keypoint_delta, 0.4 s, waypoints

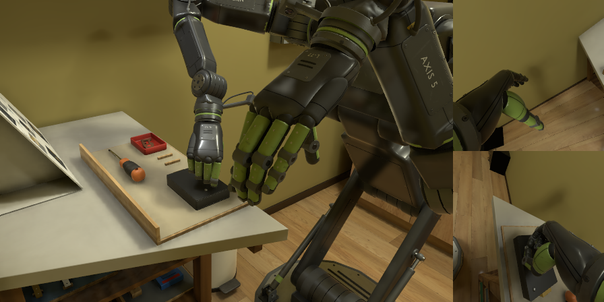R -20 436 712, 0 100 0, -1 0 -100, 0, tips 18 37 105, 19 56 107, 6 44 73, -10 40 65, -21 39 58. L 64 205 370, 0 100 0, 80 0 60, 96, tips 15 12 123, 21 -106 124, 4 -106 125, -13 -107 122, -28 -104 102. Base. Camera 470, 1 44 90, 100 -2 0

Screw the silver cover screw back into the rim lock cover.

R500502504508500498492500502t500503499i501494498m500500496r500501497l501501496 L500500500500501500500501500 B500499500
